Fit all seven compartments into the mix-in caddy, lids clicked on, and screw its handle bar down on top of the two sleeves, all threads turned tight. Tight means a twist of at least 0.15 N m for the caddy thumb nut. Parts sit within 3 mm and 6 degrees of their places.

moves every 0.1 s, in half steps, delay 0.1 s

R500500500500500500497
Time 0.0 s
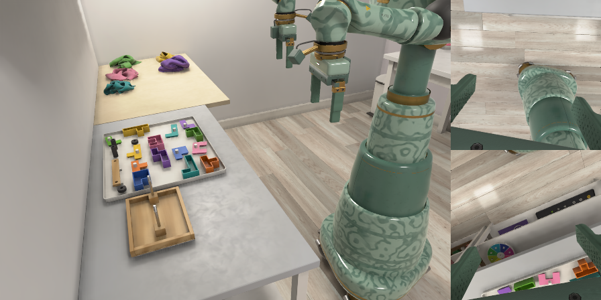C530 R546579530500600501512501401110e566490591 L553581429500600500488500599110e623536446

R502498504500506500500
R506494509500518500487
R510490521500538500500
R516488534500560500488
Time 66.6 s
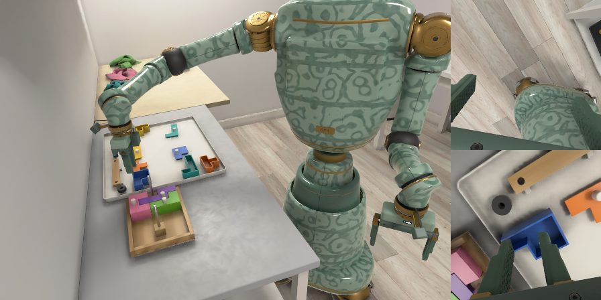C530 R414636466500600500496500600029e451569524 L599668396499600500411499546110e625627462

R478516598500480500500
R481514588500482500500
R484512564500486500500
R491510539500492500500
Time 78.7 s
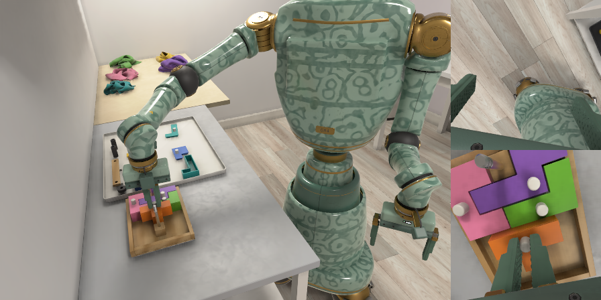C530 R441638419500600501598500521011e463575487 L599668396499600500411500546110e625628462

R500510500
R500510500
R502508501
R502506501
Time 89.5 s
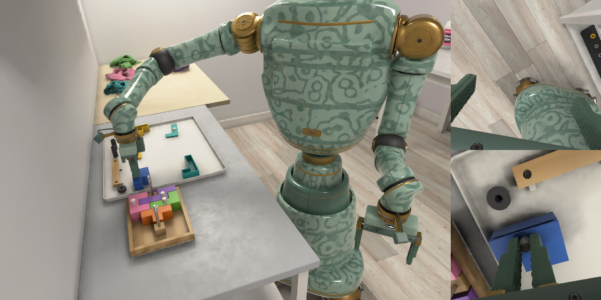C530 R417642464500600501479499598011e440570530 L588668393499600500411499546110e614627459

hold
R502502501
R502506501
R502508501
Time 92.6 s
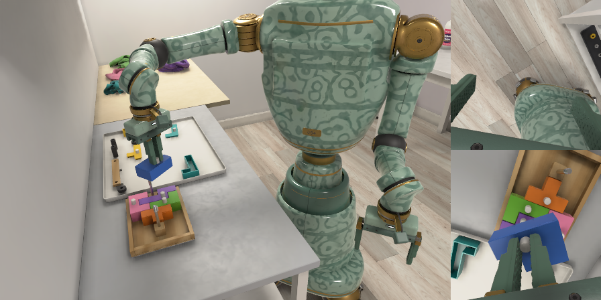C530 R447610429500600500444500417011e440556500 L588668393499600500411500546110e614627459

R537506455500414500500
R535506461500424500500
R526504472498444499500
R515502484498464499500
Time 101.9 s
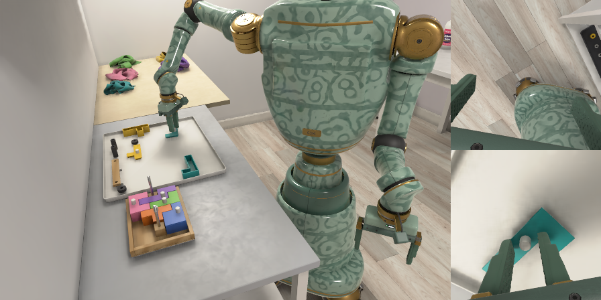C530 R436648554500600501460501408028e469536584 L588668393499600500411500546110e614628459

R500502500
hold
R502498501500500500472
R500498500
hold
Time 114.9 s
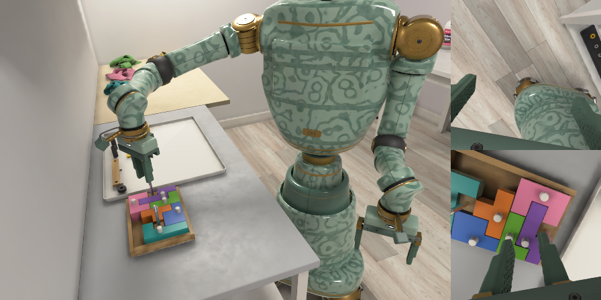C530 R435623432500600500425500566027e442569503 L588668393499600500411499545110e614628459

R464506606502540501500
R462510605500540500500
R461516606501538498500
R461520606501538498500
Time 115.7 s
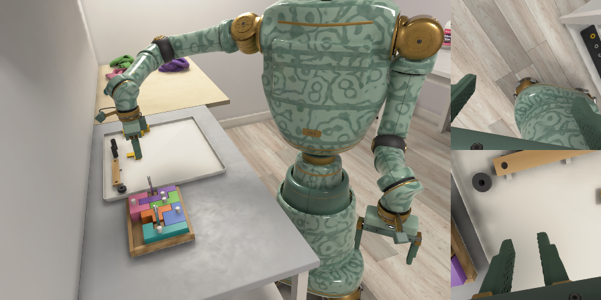C530 R419630476500600500473499596027e441561543 L588668393499600500411499546110e614628459

R462530605500538500500
R463528603500538500500
R465526597502536501500
R470524586502532501500
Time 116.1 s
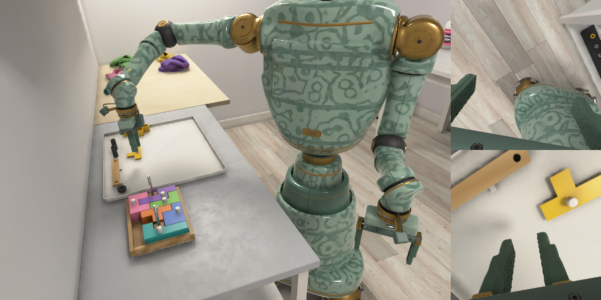C530 R410636498500600500501500600027e444550554 L588668393499600500411499546110e614628459

R478518562500522500500
R486512539500514500500
R493506517
hold
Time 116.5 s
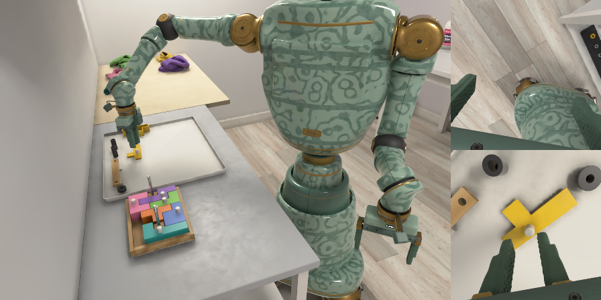C530 R405640512500600501519499598027e445546557 L588668393499600500411499545110e614628459

hold
hold
hold
R502504501
R503508499
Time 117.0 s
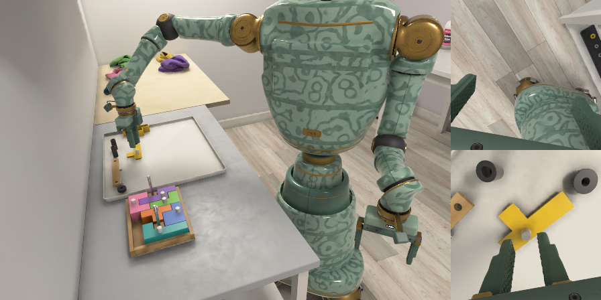C530 R405641513500600501520499598027e445546557 L588668393499600500411500546110e614628459

R503516499
R503522499500502500500
R502526501
R502524501
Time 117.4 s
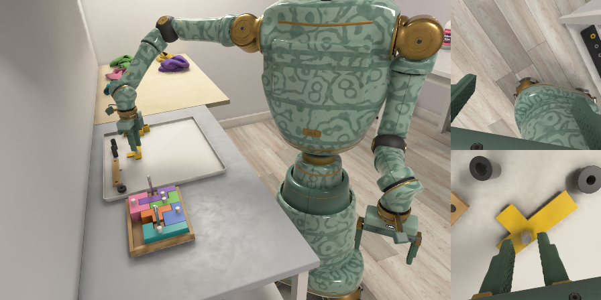C530 R405645513500600501520499598027e445547556 L588668393499600500411500546110e614628459

R502518501
R500512500
hold
hold
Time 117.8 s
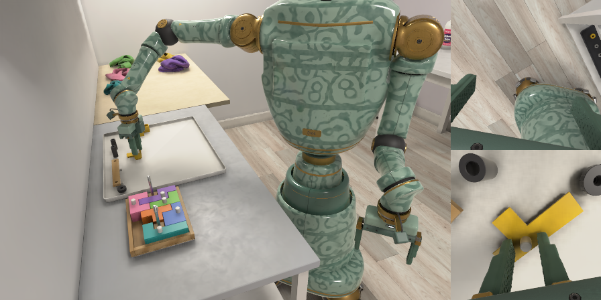C530 R406649513500600501520499598027e444550555 L588668393499600500411500546110e614628459

R500498500500500500473
hold
hold
hold
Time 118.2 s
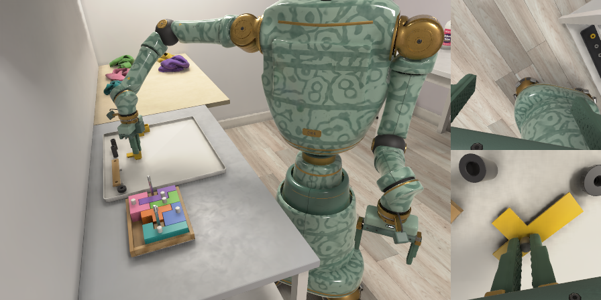C530 R405648513500600501520499598011e444550555 L588668393499600500411500546110e614628459

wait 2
R502474501
R502446501
R499422502
R501414503498498499500
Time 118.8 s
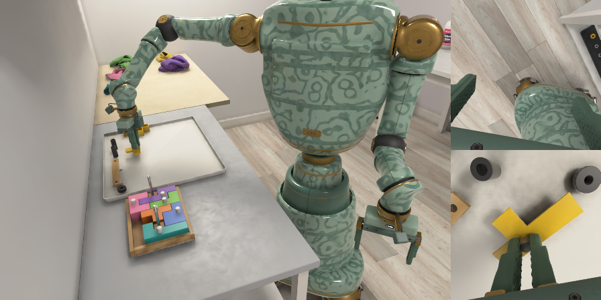C530 R406641513499600501520499598011e445547556 L588668393499600500411500546110e614628459

R498424513500490500500
R494444527500476500500
R489466550500456500500e517472521
R483484570500440500500
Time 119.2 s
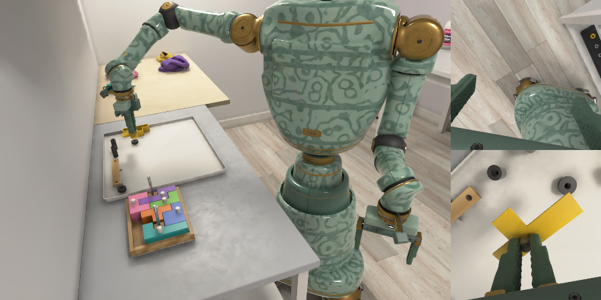C530 R405627517499600500508500600011e449537561 L588668393499600500411499546110e614628459

R480500585500426500500
R480510592502420501500
R479514594502418501500
R478516596502416501500
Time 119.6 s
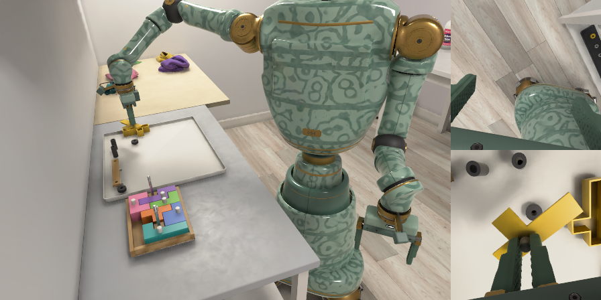C530 R400627535499600500455499589011e452533565 L588668393499600500411499546110e614628459

R478520596502416501500
R478520596502416501500
R478520588500420500500
R483518577500430500500
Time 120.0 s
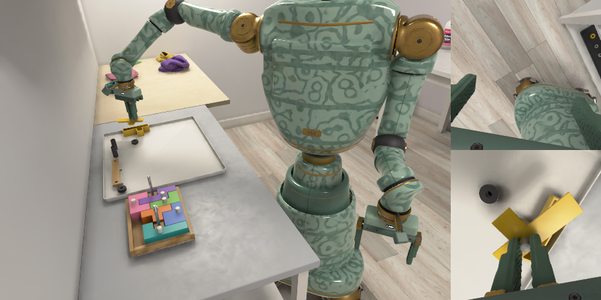C530 R395632555499600500412499548011e453534567 L588668393499600500411499546110e614628459

R487516556502448501500
R493510536502468501500
R496504517502484501500
hold
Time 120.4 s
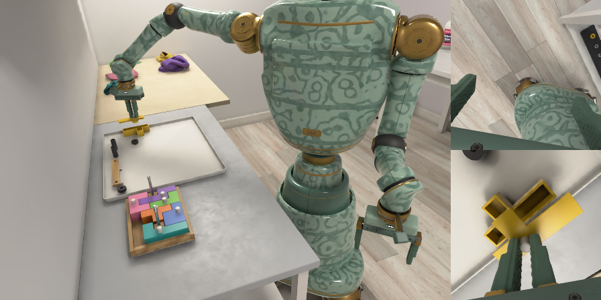C530 R393635566499600500401499516011e453538567 L588668393499600500411499546110e614628459

hold
hold
R505504496e503506507
R508510491
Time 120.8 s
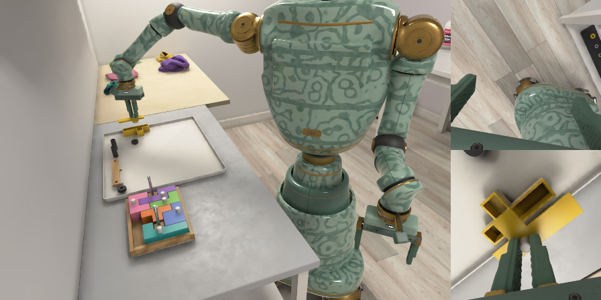C530 R393635566499600501401499515011e453538567 L588668393499600500411500546110e614628459

R515516484
R519520479
R517520482
R510518488
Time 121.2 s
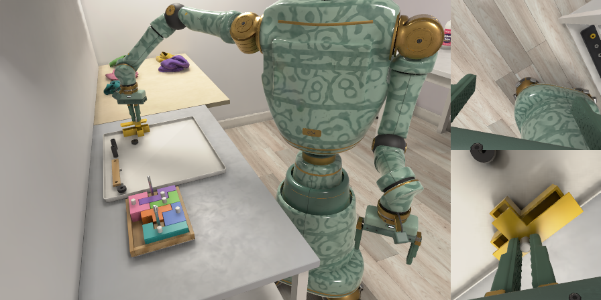C530 R396639562499600501401499515011e453539568 L588668393499600500411500546110e614627459

R506514494499500497500
R501508498
R500506500500500500500
R500506500
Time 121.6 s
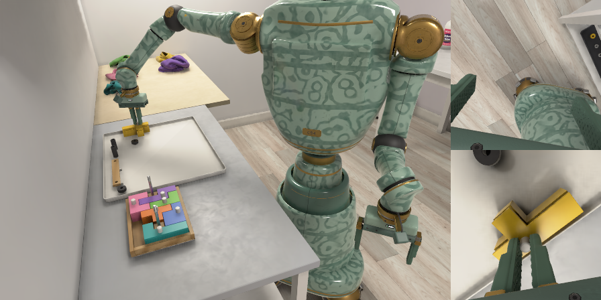C530 R397641561500600501401500515011e452540567 L588668393499600500411500546110e614627459

hold
hold
hold
R502502501
R502506501
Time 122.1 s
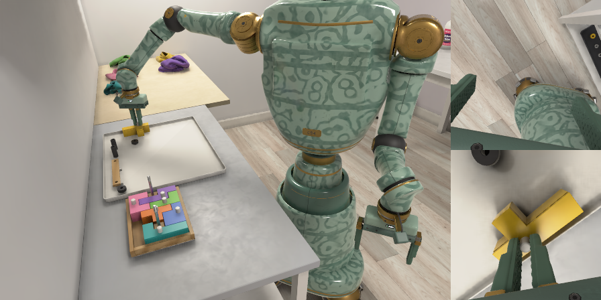C530 R397642561500600501401500515011e452541567 L588668393499600500411500546110e614627459

R500508500
R500510500
R500514500
R500516500
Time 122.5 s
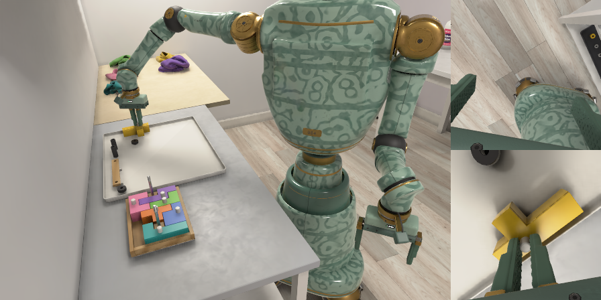C530 R397643561500600501401499516011e452541567 L588668393499600500411499546110e614627459

hold
hold
R500486500
R501456498
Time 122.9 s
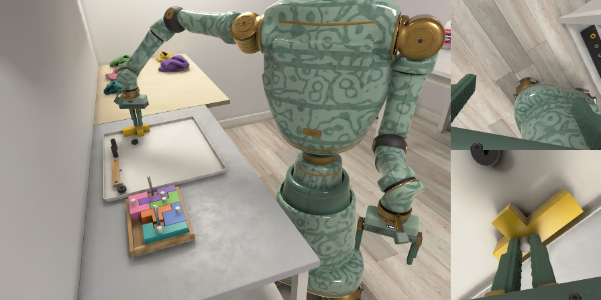C530 R397643561500600501401500515011e451541566 L588668393499600500411499546110e614627459

R502428494500498500500
R507418483500494500500
R510430459500488500500
R515448433500480500500
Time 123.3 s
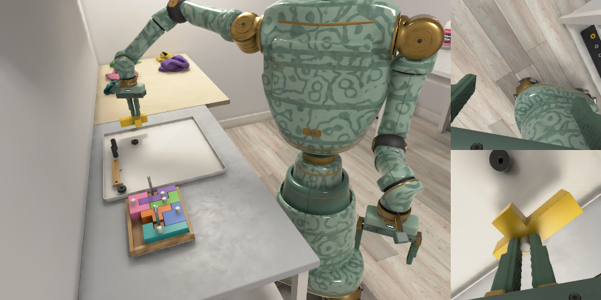C530 R398628558499600501401499512011e455534569 L588668393499600500411500545110e614628459

R521462411498474499500
R523470396498470499500
R524476391501468498500e488502485
R526480388500468500500
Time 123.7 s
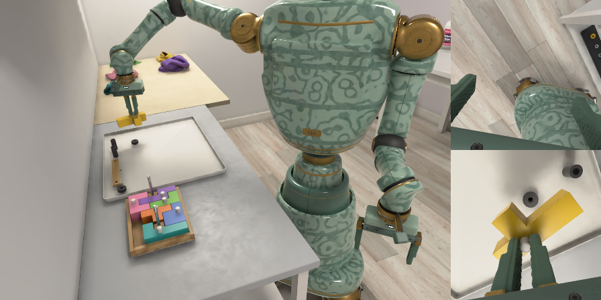C530 R402621539499600501400499493011e456528568 L588668393499600500411500546110e614627459

R525482389498468499500
R525484389498468499500
R525486389498468499500
R525488389500468500500
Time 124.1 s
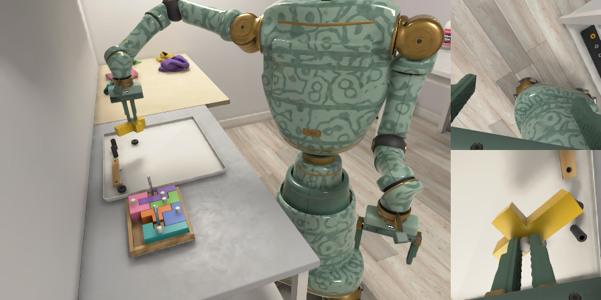C530 R407617515500600501405500469011e452531564 L588668393499600500411500546110e614628459

R525488389500468500500
R525488389498468499500
R524488391498468499500
R524488391500468500500
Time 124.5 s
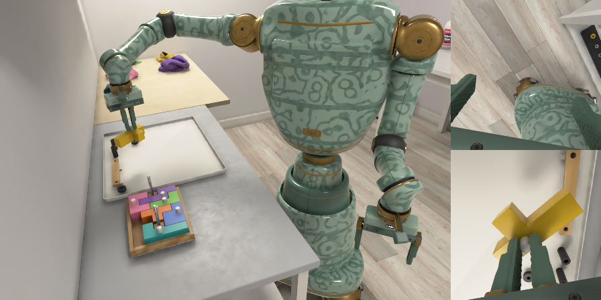C530 R412615492500600501415501447011e445543555 L588668393500600500411500546110e614628459

R522490390499468502500e478608416
R523490388499470502500e483576402
R525490385500468500500
R526492388500468500500
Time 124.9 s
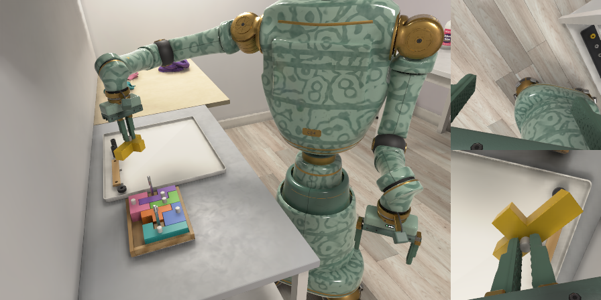C530 R417613468500600501429501429011e440564539 L587668393500600500411500546110e614627459

R526492388499466502500e496508397
R526494388499466502500e499488399
R525496389499468502500e504480400
R523500388497468501500e512482398
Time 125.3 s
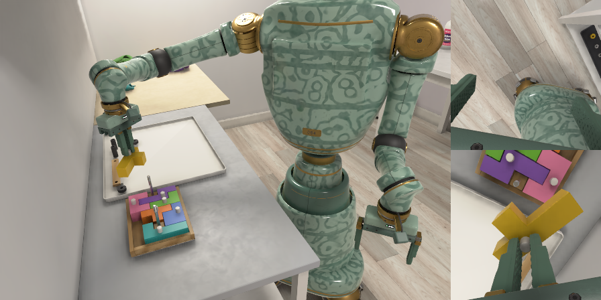C530 R423612444500600501449501414011e439567516 L588668393500600500411500546110e614627459

R524500391498468499500e520480396
R523500393498468499500e532482394
R522502397499470502500
R522502409499474502500
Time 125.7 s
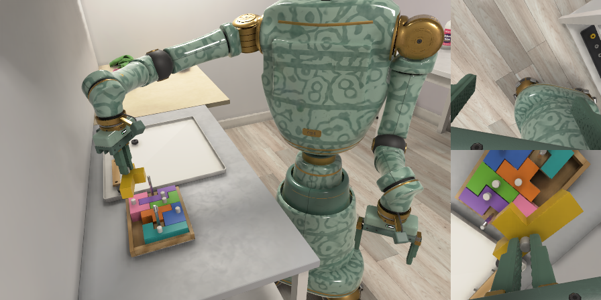C530 R427612421501600501470502405011e444563493 L587668393499600500411500545110e614628459

R517502434497482501500
R508502462497488501500e522486459
R501504484
R499500494
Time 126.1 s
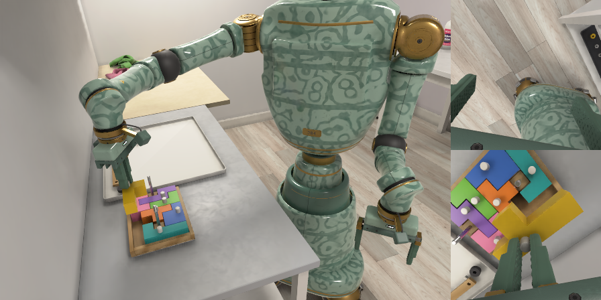C530 R430612408500600501482501402011e452560477 L588668393499600500411500546110e614628459

hold
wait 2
R501506503
R499516502
R499530502
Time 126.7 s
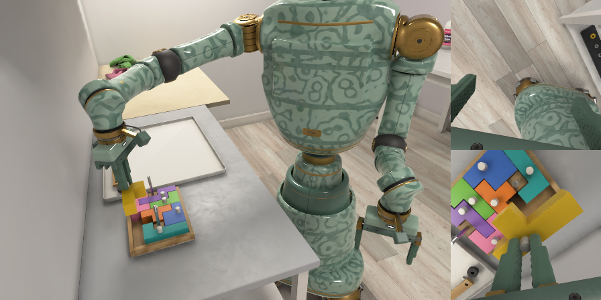C530 R430613408500600501482501402011e452559477 L588668393499600500411499546110e614627459

R499540502
R499550502498502499500
R499556502
R499554502
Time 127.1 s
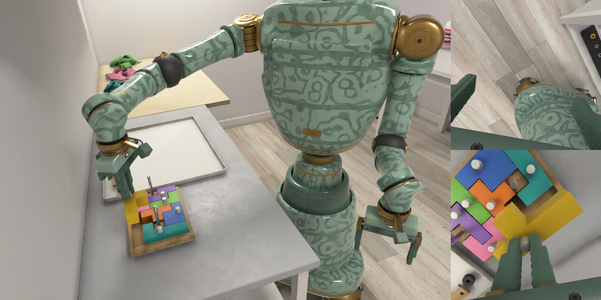C530 R430621408500600501482501402011e453564476 L588668393499600500411499546110e614628459

R500546500
R502534501
R502520501
R502508501
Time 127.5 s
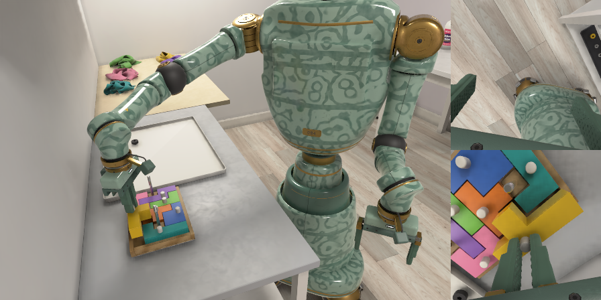C530 R430632408500600500482500402011e455568475 L588668393499600500411500546110e614628459

hold
R500498500
hold
hold
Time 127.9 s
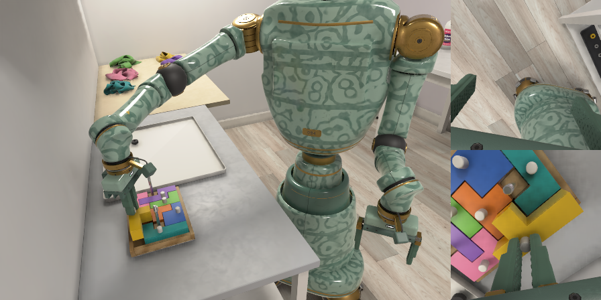C530 R430633408500600500482500402011e456569475 L588668393499600500411499546110e614627459

hold
R500500500
R498504499502498501500
R500506500
R500506500
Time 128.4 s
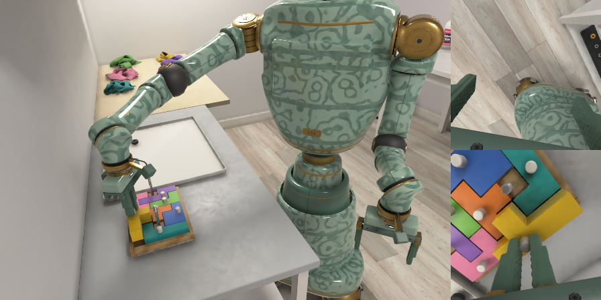C530 R429634408500600501482501402011e456569474 L588668393499600500411500546110e614628459

R499506502
R500508500
R502508501
R502508501
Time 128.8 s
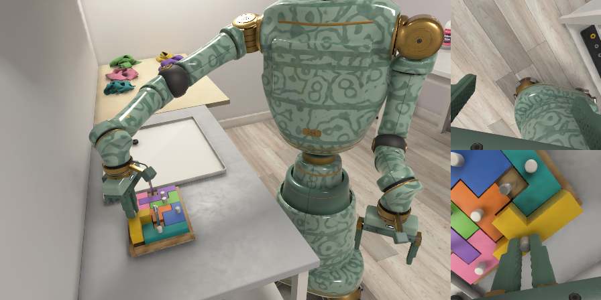C530 R429635408500600501482501402011e457570474 L588668393499600500411500546110e614628459

R500508500
R500510500
R502508501
R502508501
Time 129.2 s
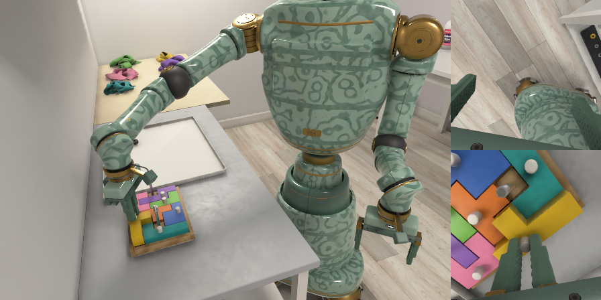C530 R429638408500600501482501402011e458571473 L588668393499600500411499546110e614628459

R499508502
R500508500
R500508500
R502508501
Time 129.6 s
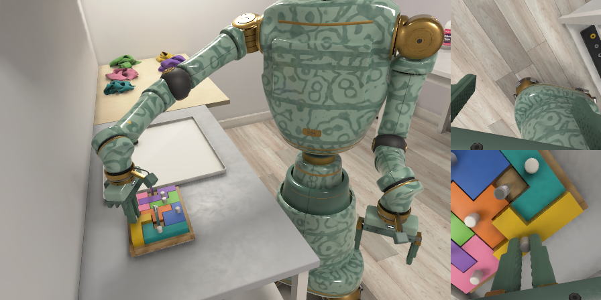C530 R429640408500600501482501402011e459572473 L588668393499600500411500546110e614628459

R502508501
R502508501
R500506500
R500504500
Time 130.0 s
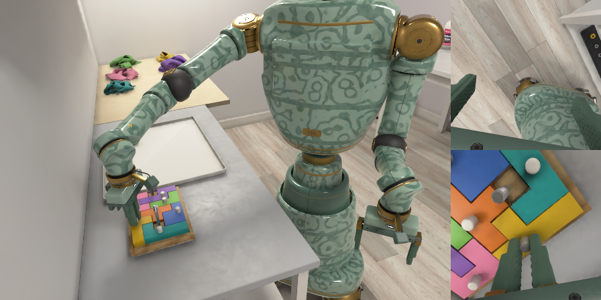C530 R429642408500600501482501402011e459572472 L588668393499600500411499546110e614628459

hold
hold
R500500500
hold
hold
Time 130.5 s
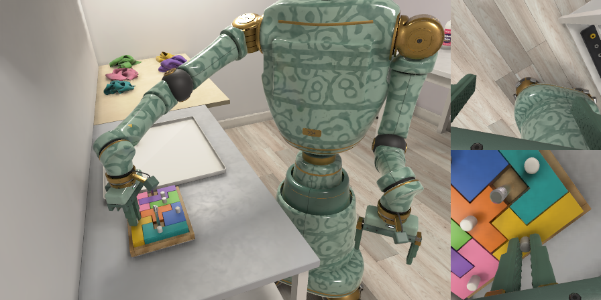C530 R429642408500600501482501402011e460573472 L588668393499600500411499546110e614627459

hold
R500498500
hold
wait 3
R502500501500500500510
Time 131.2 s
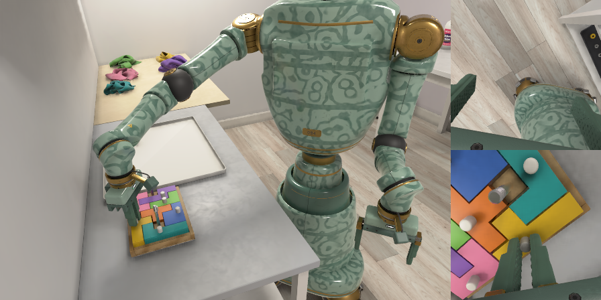C530 R429641408500600501482501402011e460572471 L588668393499600500411500546110e614628459

R502500501500500500509
hold
R499498502
hold
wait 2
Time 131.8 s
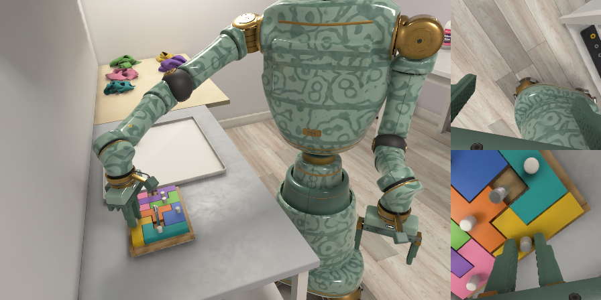C530 R429642408500600501482501402020e460572471 L588668393499600500411499546110e614628459

R502484501
R499468504
R496460514500504500500
R489464531500506500504
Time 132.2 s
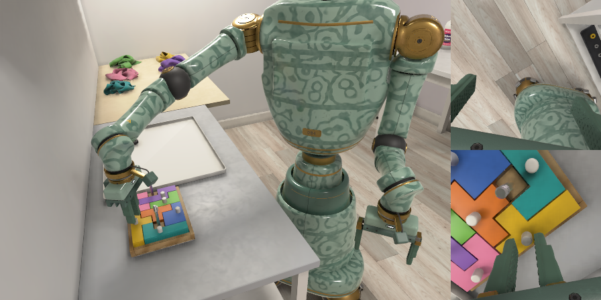C530 R429637409500600501482501402020e458571473 L588668393499600500411499546110e614628459

R477474557500512500500
R466482581500516500508
R460490598500520500500
R457494606500522500504
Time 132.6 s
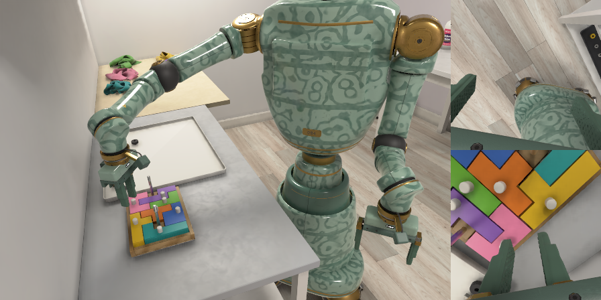C530 R424632422499600501473500404028e448570487 L587668393499600500411499546110e614628459

R455498612501524498500
R455500612499524497504
R454502611500522500500
R455504609500522500500
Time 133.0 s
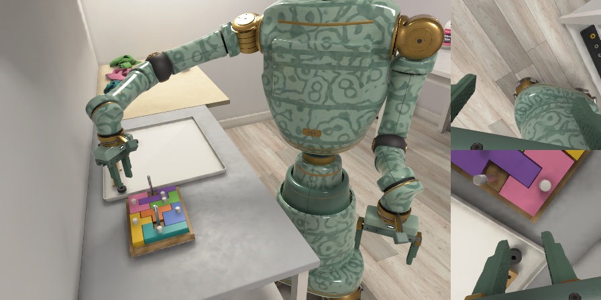C530 R414632445499600500457500410036e441569509 L588668393499600500411499546110e614628459

R455504612501524498500
R455504612501524498500
R455504609500522500500
R455504609500522500500
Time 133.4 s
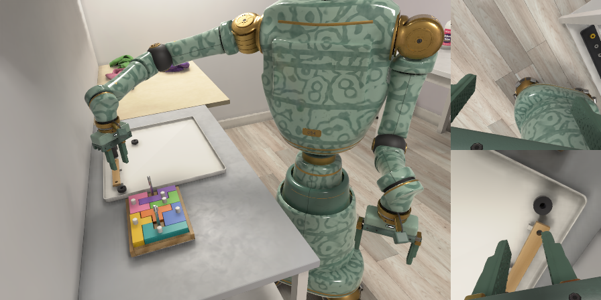C530 R404633468500600501442500418036e439565528 L588668393499600500411499546110e614627459

R456504610500524500500
R455504612500524500500
R455504609500522500500
R455504609500522500500
